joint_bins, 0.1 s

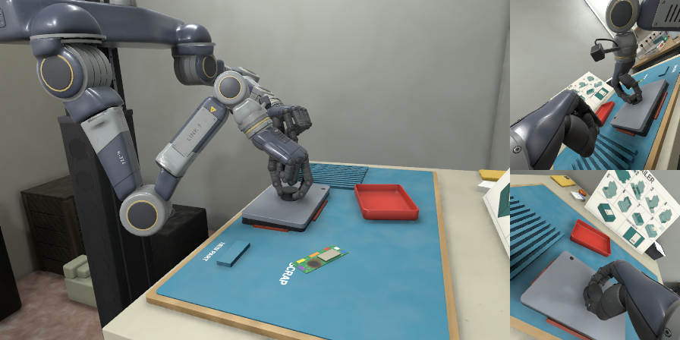R joints -14 25 -16 112 -10 -104 26, 455 -56 887, -3 3 -100, 100 -1 -3, 20, tips 15 29 124, 24 65 125, 6 64 124, -11 43 56, -22 42 51. L joints 83 76 -116 131 -3 -13 68, 419 106 950, 47 -40 -79, -60 51 -61, 0, tips 21 -44 80, 17 -48 124, 6 -44 75, -10 -40 66, -22 -39 60. Torso joints 527. Base. Camera 683 -716 1140, -40 87 -28, 91 40 -5

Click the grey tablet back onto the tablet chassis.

128 126 127 129 126 130 128 15 128 128 128 128 128 128 128 128 128 128 128 128 128 128 128 128 128 128 128 128 128 128 0 128 128 128 128 128 128 128 128 128 128 128 128 128 128 128 128 128 128 128
